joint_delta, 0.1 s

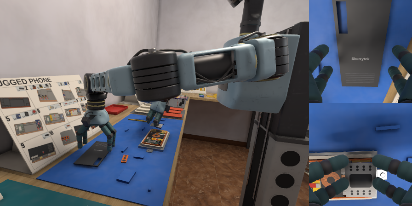R joints 88 30 -107 120 -116 77 7, 402 -62 49, 26 -2 -97, -4 -100 1, 27, tips 19 -22 109, 19 21 109, -19 24 110, -19 -24 110. L joints 77 35 -88 77 -99 82 49, 549 190 39, -1 0 -100, 99 13 -1, 90, tips 19 53 131, 19 -53 131, -19 -53 131, -19 53 131. Torso joints 655. Base. Camera 238 708 326, 20 -96 -21, -97 -21 6

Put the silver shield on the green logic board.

R483364516405513510536501t500500500i500501500m500487492r500513492 L501501501501501501500499t500500500i500500500m500499500r500499500 T499 B500500500
